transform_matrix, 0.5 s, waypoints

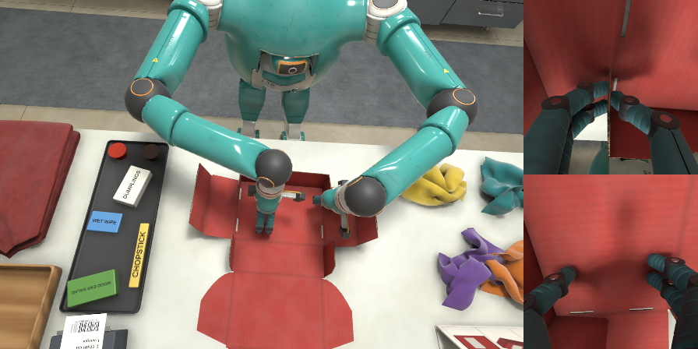R 558 -49 18, 1 1 -100, 100 -5 1, 80, tips 0 -49 146, 12 48 147, -12 48 147. L 536 113 42, -32 0 -95, 0 -100 0, 0, tips 0 6 145, 12 -8 147, -12 -7 146. Base. Camera 807 -104 742, -44 6 -90, -2 100 7
right matrix: 0.049 0.999 0.012 0.558 0.999 -0.050 0.013 -0.049 0.013 0.012 -1.000 0.018; gripper: 0.080; thumb: 0.000 -0.049 0.146; index: 0.012 0.048 0.147; middle: -0.012 0.048 0.147
left matrix: 0.949 0.003 -0.315 0.536 0.004 -1.000 0.002 0.113 -0.315 -0.003 -0.949 0.042; gripper: 0.000; thumb: 0.000 0.006 0.145; index: 0.012 -0.008 0.147; middle: -0.012 -0.007 0.146
base: 0.000 0.000 0.000

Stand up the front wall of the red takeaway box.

right matrix: 0.037 0.999 0.013 0.555 0.999 -0.037 0.012 -0.050 0.012 0.013 -1.000 0.033
left matrix: 0.951 0.004 -0.309 0.536 0.005 -1.000 0.004 0.114 -0.309 -0.005 -0.951 0.038; thumb: 0.000 -0.015 0.133; index: 0.012 0.013 0.136; middle: -0.012 0.009 0.138
